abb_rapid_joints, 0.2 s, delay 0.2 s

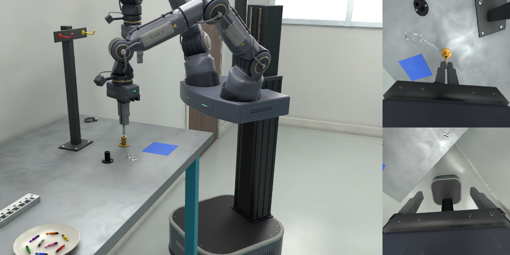R joints -36 31 -7 87 -14 73 35, 444 -32 231, 0 0 -100, 0 -100 0, 110. L joints 6 50 8 67 -29 66 27, 598 242 83, 0 0 -100, 26 -97 0, 5. Torso joints 537. Camera 1044 1397 483, -49 -81 -33, -86 51 1
T_ROB_R: MoveAbsJ [-36.4,30.6,-7.3,87.3,-14.3,73.0,35.3], vmax, fine, tool0;
T_ROB_R: g_MoveTo 110.0;
T_ROB_L: MoveAbsJ [5.9,49.9,8.2,67.1,-28.9,66.2,26.9], vmax, fine, tool0;
T_ROB_L: g_MoveTo 4.6;
Set_torso [537.5];

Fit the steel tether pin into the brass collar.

T_ROB_L: MoveAbsJ [6.2,50.7,7.9,67.3,-29.1,65.0,26.9], vmax, fine, tool0;
T_ROB_L: g_MoveTo 0.0;
